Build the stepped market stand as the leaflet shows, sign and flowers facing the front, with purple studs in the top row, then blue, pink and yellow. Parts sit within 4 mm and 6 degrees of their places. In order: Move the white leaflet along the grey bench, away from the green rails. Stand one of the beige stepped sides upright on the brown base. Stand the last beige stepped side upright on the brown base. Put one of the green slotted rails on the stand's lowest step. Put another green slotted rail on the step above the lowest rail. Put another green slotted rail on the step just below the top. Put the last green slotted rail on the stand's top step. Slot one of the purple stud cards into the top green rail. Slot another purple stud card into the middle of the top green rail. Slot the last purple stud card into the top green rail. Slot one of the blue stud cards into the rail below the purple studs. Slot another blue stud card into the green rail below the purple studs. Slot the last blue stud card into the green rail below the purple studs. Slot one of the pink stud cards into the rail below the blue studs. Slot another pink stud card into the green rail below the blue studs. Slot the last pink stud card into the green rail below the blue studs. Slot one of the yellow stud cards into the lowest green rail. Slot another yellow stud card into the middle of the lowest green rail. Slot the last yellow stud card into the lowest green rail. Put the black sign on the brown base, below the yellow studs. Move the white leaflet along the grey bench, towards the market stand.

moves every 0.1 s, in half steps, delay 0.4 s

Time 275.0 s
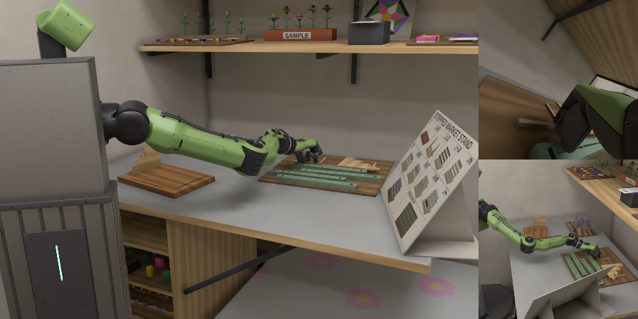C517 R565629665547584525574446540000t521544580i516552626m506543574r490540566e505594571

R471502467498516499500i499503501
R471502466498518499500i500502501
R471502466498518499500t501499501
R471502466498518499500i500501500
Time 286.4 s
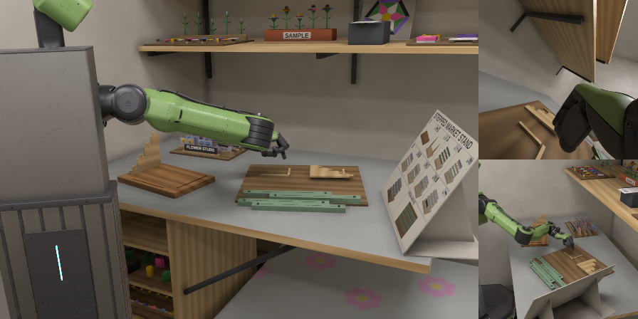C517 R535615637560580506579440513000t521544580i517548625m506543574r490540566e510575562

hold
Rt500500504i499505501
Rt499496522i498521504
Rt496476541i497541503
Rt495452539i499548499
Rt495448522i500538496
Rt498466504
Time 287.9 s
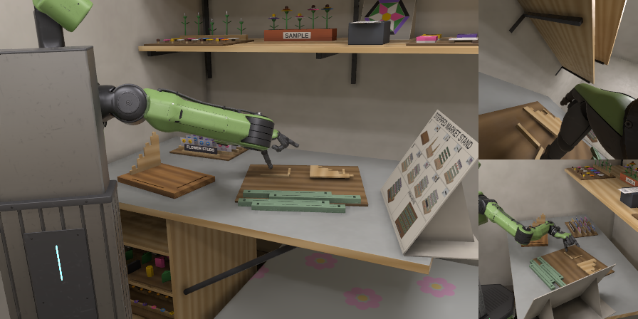C517 R535614637560580505579440513071t515488623i515605624m506543574r490540566e510574562

R500486500e500486500
R501468498500500500500e500468500
R499454497e500456500
R499448497e499454502
R500446500e501454503
R500452500e500456500
R501464498e499458497
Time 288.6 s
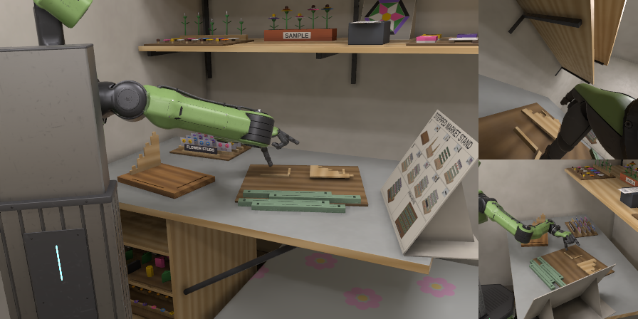C517 R535610637560580505579440513071t515488623i515606624m506543574r490540566e510571562

R501482498
hold
hold
hold
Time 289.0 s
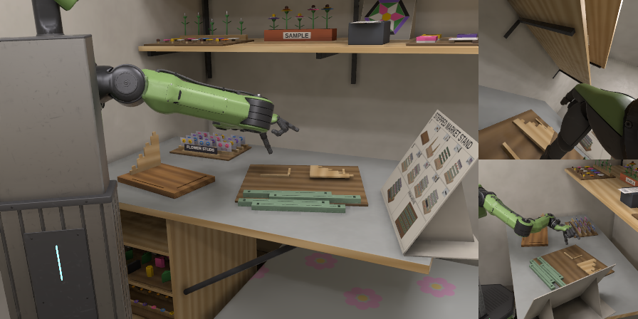C517 R535599637560579505579439512071t515488623i515606624m506543574r490540566e510561563

hold
R497508516501494507500t500504501i500498500
R497522538501486513500t500515502i500490502
R499530558502476516500t500516501i500489501
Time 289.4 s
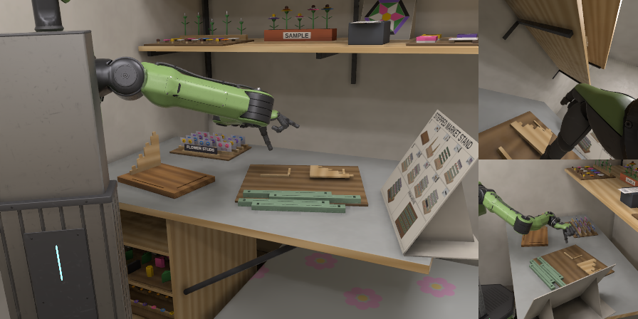C517 R535597637560580505579440513071t515488623i515606624m506543574r490540566e510558562

R503534573502468516500t500514500i500485501
R515532576500462511500t500510499i500487500
R527528573498458505500t500507500i500487500
R546524555495458498500i500495500
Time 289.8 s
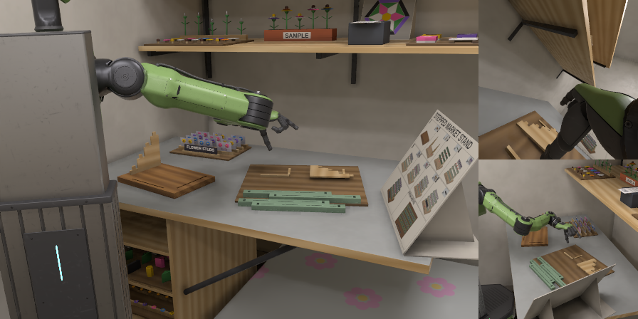C517 R534599641556583508581444516065t515493624i515602624m506543574r490540566e509561563

R562522534491458490500t500512500i500494500m500500499r500500499
R578518510485460485500t500503500i500497500m501500500r500499500
R590516489479462482500t500503500i500496500m501500500
R596512470476464481500t500505499i500491499m500500499r500500499
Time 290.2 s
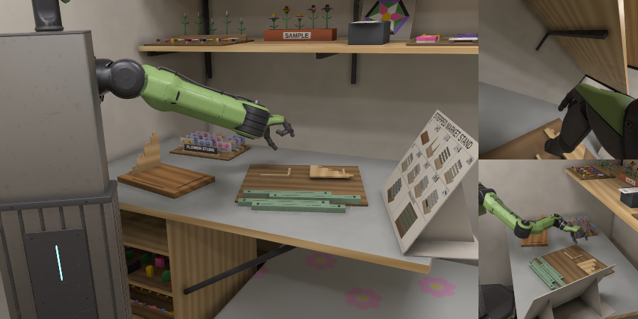C517 R537606657545587520578451538040t515509624i515584625m506543574r490540566e506566564

R595510457470464483500t501516497i502482497m500500497r500500497
R590508450465466485500t500499500i500501500m499500500r500501500
R581508444464468488500r500500501
R571508437460470491500
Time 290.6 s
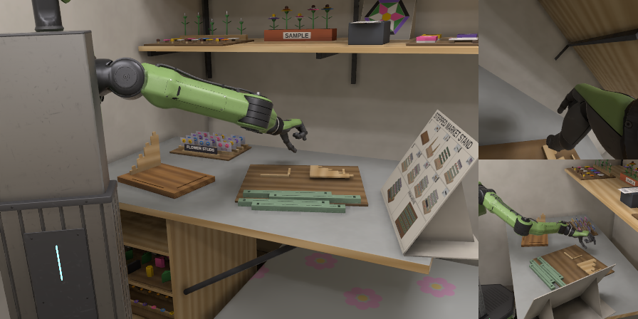C517 R554611660547585524558450564031t515515624i515579625m507543574r490540566e509559562

R560510432458474492500m500500501
R549514428456478496500t500499500
R539520425455484498500
R526526435463490495500
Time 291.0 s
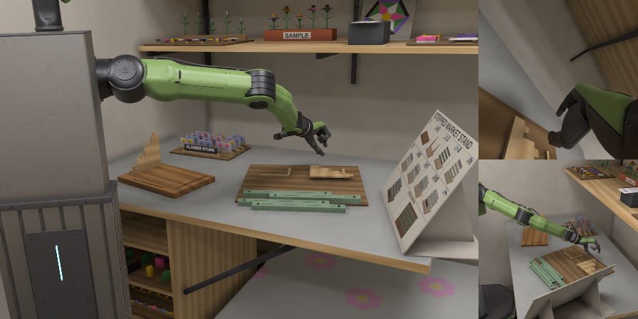C517 R574613650551584516532464587025t515519624i516574625m506543573r490540565e512544564

R515530450473498492500
R505524469486502492500
R499514488496502494500
R497506497499502497500
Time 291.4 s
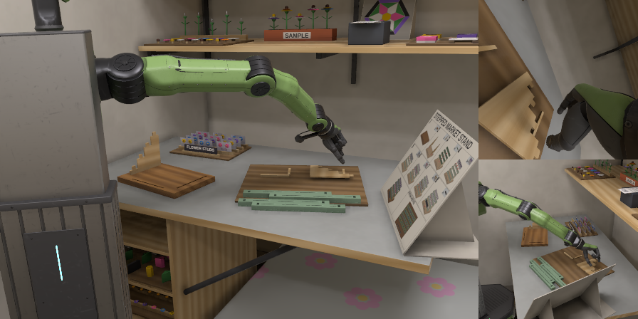C517 R585616633554584497515494599031t515515624i515578625m506543574r490540566e512537570

hold
hold
R499500502498500499500
hold
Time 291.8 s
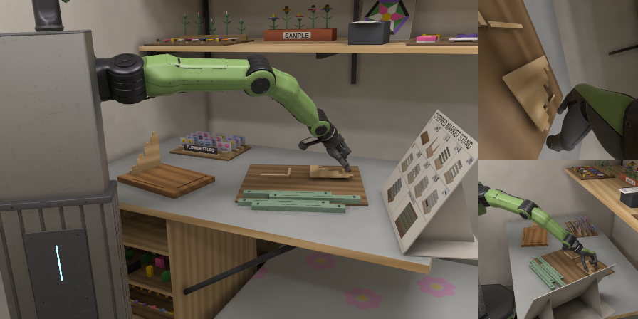C517 R587621625558581488514505599031t515515624i515578625m506543574r490540566e511537571

R499500502497500501500
hold
hold
hold
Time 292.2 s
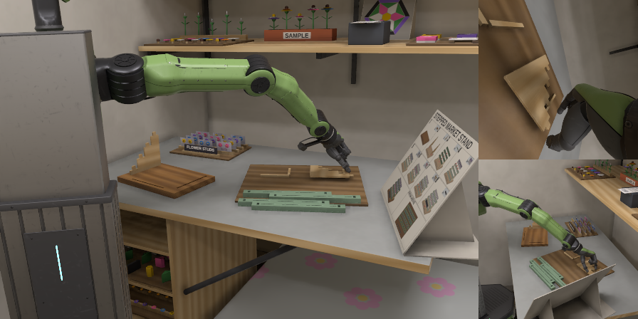C517 R587622625558580487515506599031t515515624i515578625m506543574r490540566e511537572

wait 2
R500504500
R500516500e499516502
R500530500e499530502
R502534501e499534502
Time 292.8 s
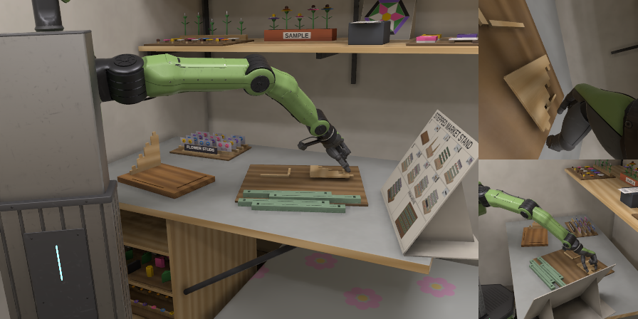C517 R587622625558580486515507599031t515515624i515578625m506543574r490540566e511536573

R502526501e500526500
hold
hold
hold
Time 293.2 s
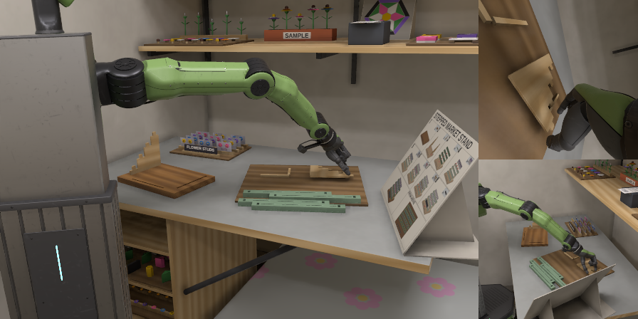C517 R587625625558580486515507599031t515515624i515578625m506543574r490540566e511540573

R498500499
hold
R498500499501500498500
R498502499502500496500
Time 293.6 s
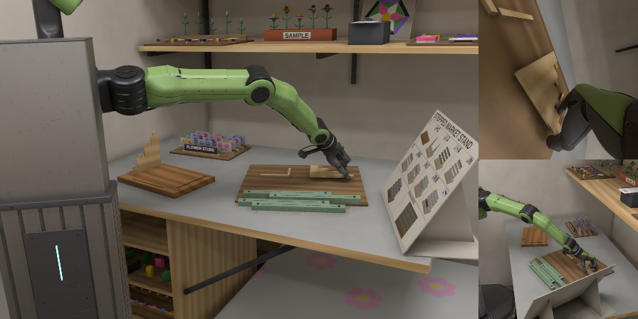C517 R587629625558580486515507599031t515515624i515578625m506543574r490540566e511544573

R498504499502500495500
hold
hold
Rt500502500i500499500
Rt500505500i500495500
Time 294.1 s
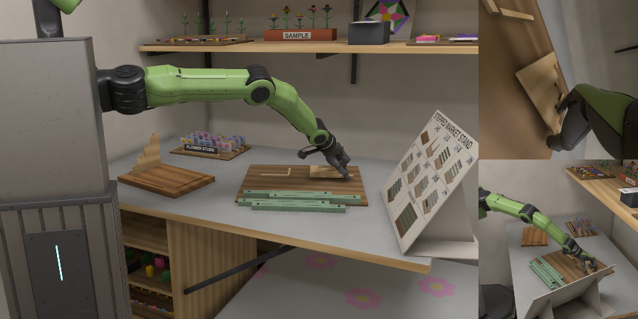C517 R587629625559580486515506599031t515515624i515578625m506543574r490540566e511544573

hold
Rt500504500
Rt500504500i501495500
hold
Rt500503500i501495500
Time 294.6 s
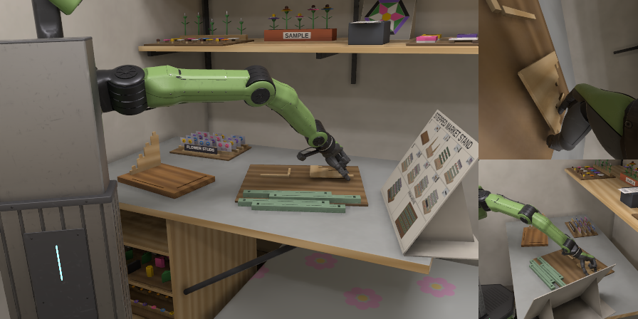C517 R587629625560579487515505599029t515517624i515577625m506543574r490540566e511544572

Rt500504500i500495500
R498500499i500495500
Rt500501500i500498500
Rt500505499i501494499m500500499r500500499
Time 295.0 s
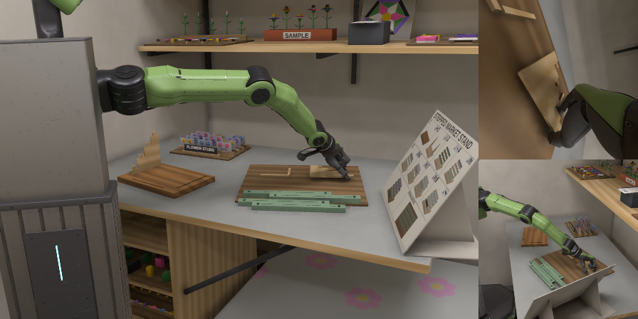C517 R587629625560579487515505599021t515522624i515573625m506543574r490540566e511544572

Rm500500497r500500497
Rt500504499i501495499
Rt500504499i501494499m500500497r500500497
Rt500505499i501493499m500500497r500500497
Rt500506499i501492498m500500497
Rt500507499i501491498m500500497r500500497
Rt501509498m500500497r500501497
R498494499m500500497
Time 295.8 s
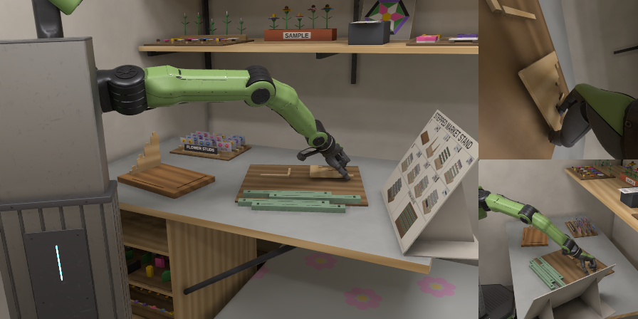C517 R587629625560579487515505599019t515523624i515571626m506543571r490540562e511544572

R498484499t501510498i502490498m500500497r500501498e500484500
R500470500t500507499i501492499r500501498e500472500
R500458500t500504499i501495499m500501499r500501499e499462502
R497448501m500501501r500501501e499456502
R498442499m500501502r500500502e499454502
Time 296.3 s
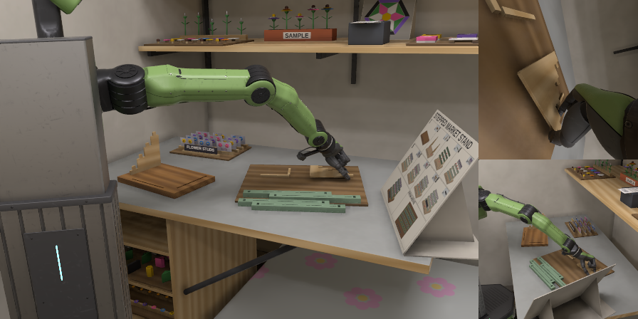C517 R587628625560579487515505599018t515524624i515570625m506543566r490541558e511544572

R496444498i500496499r500500502e499456502
R495452498500502500500m500500502r500499502e500456500
R493452497e500456500
R495450496e500456500
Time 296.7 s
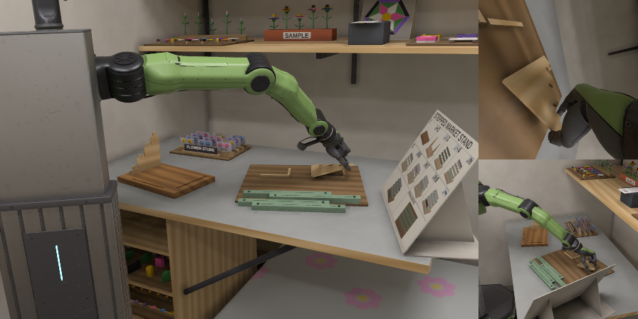C517 R587619626560579487515505599019t515523624i515570625m506544565r490542557e511536572

R495450496e500456500
R495452498e500456500
R495450498e500456500
R495450498e500456500
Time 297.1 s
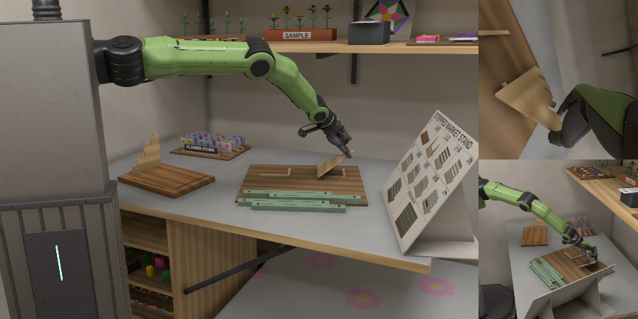C517 R587609626560579487515505599019t515523624i515570625m506544567r490541560e511525572

R495456496e501458498
R495468496e501462498
R496484498e501480498
hold
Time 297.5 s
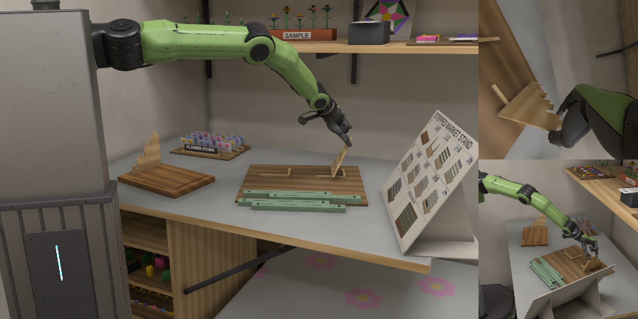C517 R588599626560579487515505599019t515523624i515570625m506544567r490541560e511515572

R502500501
hold
hold
Rr500498500
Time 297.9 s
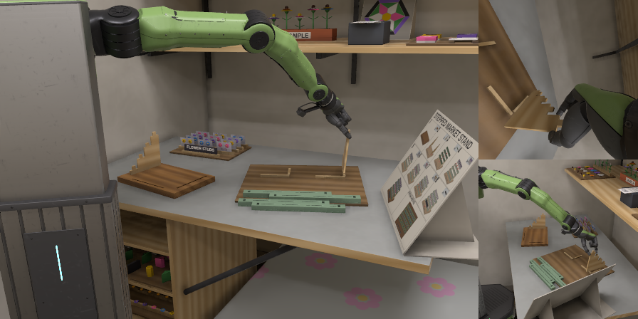C517 R587593625560579487515505599019t515523624i515571625m506544567r490541560e511508572

hold
hold
Rr500499501
hold
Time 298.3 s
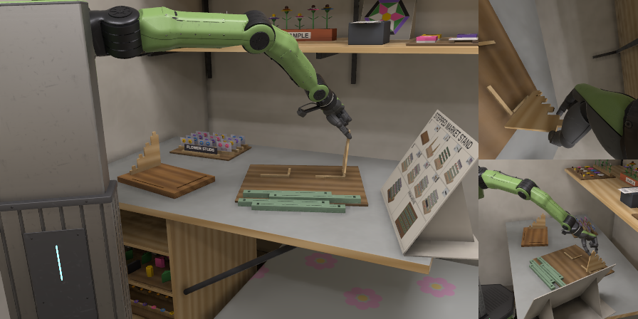C517 R587593625560579487515505599019t515523624i515571625m506544567r490541560e511508572

hold
Rr500499501
hold
hold
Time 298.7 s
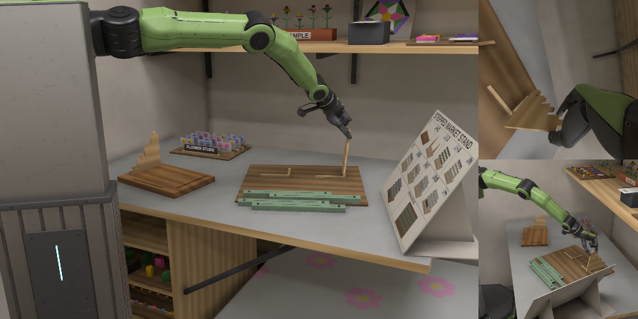C517 R587593625560579487515505599019t515523624i515571625m506544567r490539560e511508572

R499496502499498502500
R498492504500496504500
R496488509499494506500
R489488515499490508500
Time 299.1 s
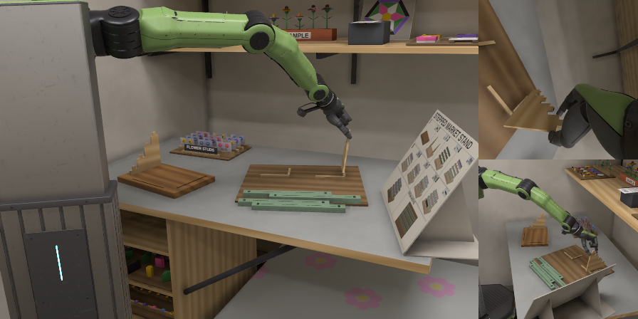C517 R587593625560579487515505599019t515523624i515571625m506544567r490538561e511508572

R481488522498488510500
R477490527498486510500
R470492528498482510500
R465492530500480511500
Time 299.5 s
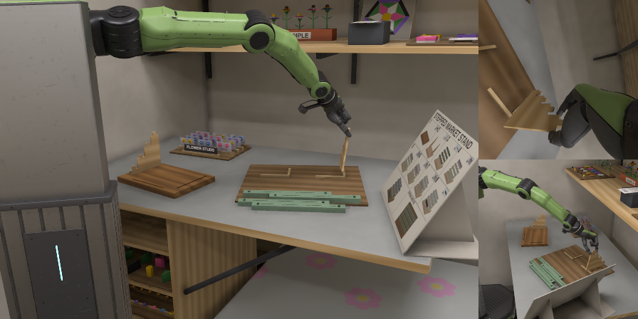C517 R586592627557581488511506599019t515523624i515571625m506544567r490538562e511508572

R462492532500480509500
R462492532499478508500
R460494531499478506500
R459494528499478506500
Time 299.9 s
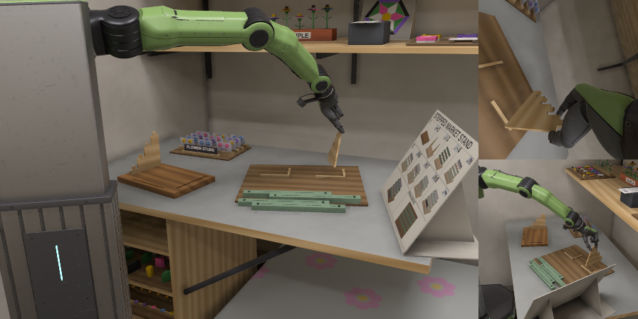C517 R581590633552585494499508600019t515523624i515571625m506544567r490538562e511506574

R456494525499478506500
R456494525499478506500
R455494524500478504500
R455494524502476505500
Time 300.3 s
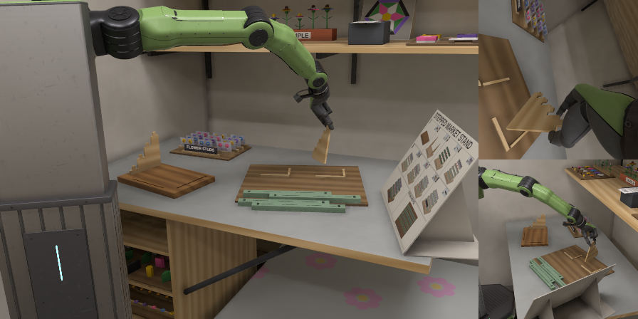C517 R572589640548588501482508598019t515523624i515571625m506544567r490538562e510505575

R455494522502476505500
R454496519502476505500
R454494519502476505500
R453494517503476503500
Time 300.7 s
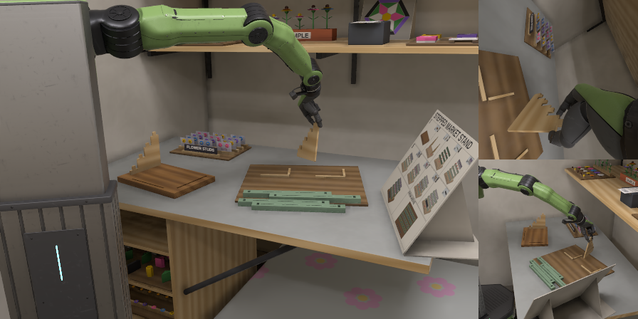C517 R562588646544590509465508593019t515523624i515571625m506544567r490538562e510504576

R452494516503474503500
R452496514503476503500
R453496512503476503500
R452496510503474503500
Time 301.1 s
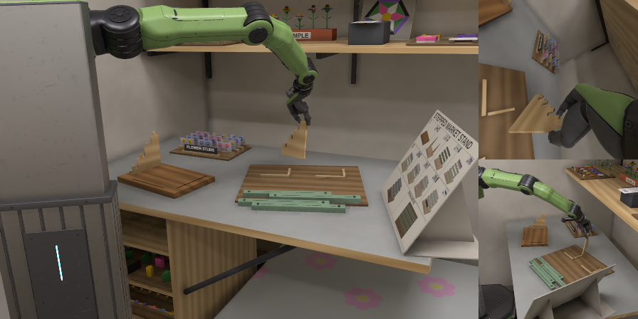C517 R552587651538591518449505586019t515523624i515571625m506544567r490538562e510503576

R452494510503474503500
R448494508503474503500
R449496506505474502500
R450496504505474502500
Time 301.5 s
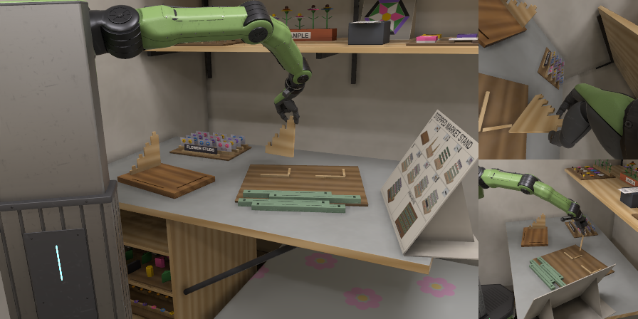C517 R542586654532591526433502574019t515523624i515571625m506544567r490538562e510502576

R451496503505474504500
R450496500505474502500
R451498498505474502500
R450498495505474502500
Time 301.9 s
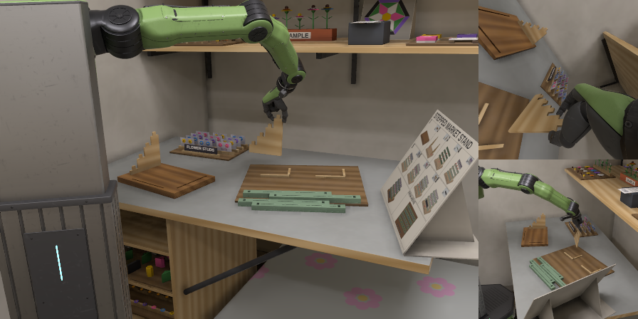C517 R531586656524591535420499560019t515523624i515571625m506544567r490538562e510502576

R450496495505474502500
R450496494507474503500
R451498492507474503500
R453498488507474503500
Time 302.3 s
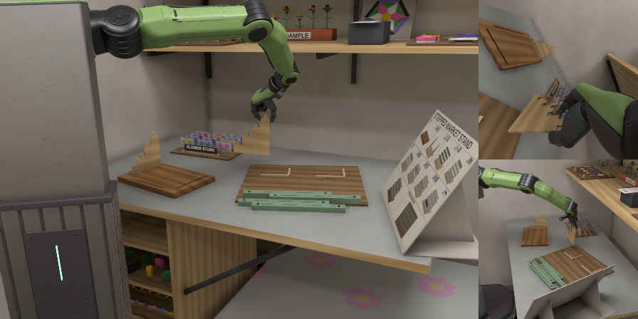C517 R519585657515589542410495543019t515523624i515571625m506544567r490538562e510501576

R452498485505472502500
R452498485505472502500
R453500484507474503500
R453500482507474505500
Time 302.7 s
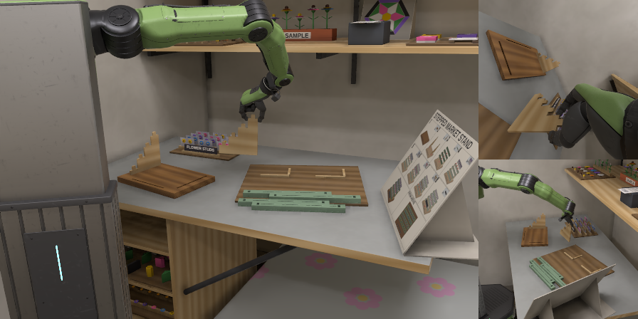C517 R508585656504587549403492523019t515523624i515571625m506544567r490538562e510501575

R454498480507472505500
R457498479507472503500
R459500478507474503500
R459498478507474503500
